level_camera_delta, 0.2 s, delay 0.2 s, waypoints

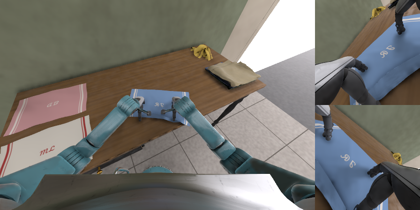R 102 553 352, 0 100 2, 7 -2 100, 96, tips 16 -22 119, 21 104 125, 4 104 126. L -99 553 352, 0 100 1, -7 1 -100, 96, tips 17 24 118, 21 -103 125, 4 -105 125. Base. Head 0 55. Camera 1367, 0 82 57, 100 0 0

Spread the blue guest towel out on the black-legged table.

R500501497501500500500t499509503i500501500m501508498 L499502496501500500500t498489505i500497500m500492498 B500499500 E500499
